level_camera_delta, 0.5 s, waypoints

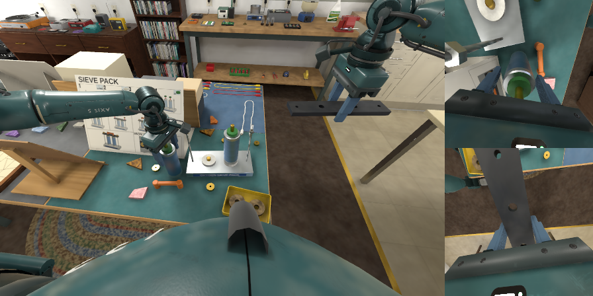R 293 276 372, 1 100 0, -1 0 100, 47. L -185 465 381, 0 100 0, -41 0 -91, 72. Base. Head 6 49. Camera 1380, 0 75 66, 100 0 0

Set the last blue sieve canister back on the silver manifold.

R500499500500500500488 L500500500500500500471 B500500500
